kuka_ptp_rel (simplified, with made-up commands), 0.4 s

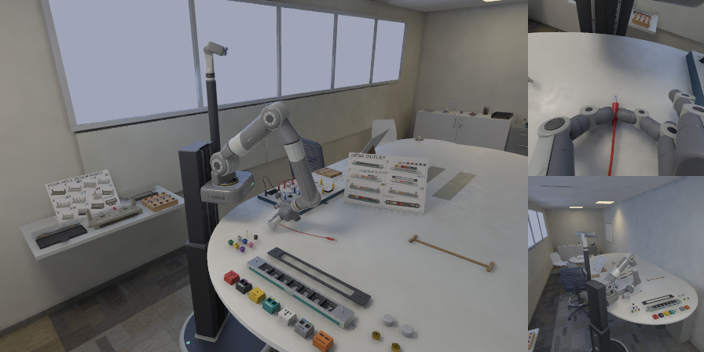R joints 17 43 6 118 -21 80 -117, 307 -26 24, -72 25 -65, 21 97 13, 4, tips 0 -16 159, 30 96 176, 0 11 161, -30 99 174. Torso joints 973. Base. Camera 686 -1408 798, -27 90 -35, 96 28 -2

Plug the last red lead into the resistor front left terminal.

PTP_REL {A1 0.54, A2 -3.64, A3 0.54, A4 0.43, A5 -1.05, A6 3.51, A7 -1.48}
GRIP(0.0)
SET_thumb({thumb_x 0.0, thumb_y -0.9, thumb_z 0.0})
SET_index({index_x 0.0, index_y -4.3, index_z 2.2})
SET_middle({middle_x 0.0, middle_y 1.0, middle_z 0.9})
SET_ring({ring_x 0.0, ring_y -5.6, ring_z 1.3})
